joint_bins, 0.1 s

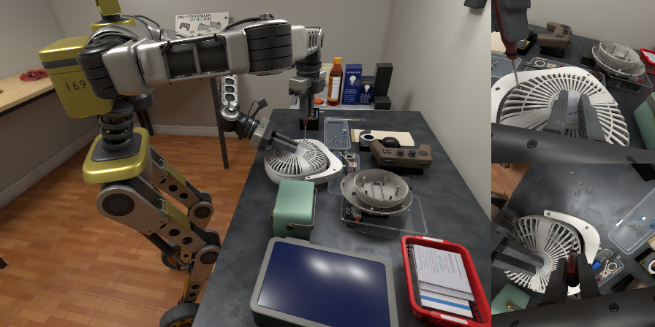R joints 95 22 -102 77 -83 80 -63, 515 -95 911, 0 0 -100, 89 46 0, 14. L joints 69 1 -113 95 -8 -67 -77, 450 -153 843, 80 -46 -38, -49 -87 0, 16. Torso joints 391. Base. Camera 184 -796 1271, 15 81 -57, 97 -24 -8

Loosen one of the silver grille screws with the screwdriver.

128 128 127 128 128 128 173 1 128 128 128 128 128 128 128 36 128 128 128 128
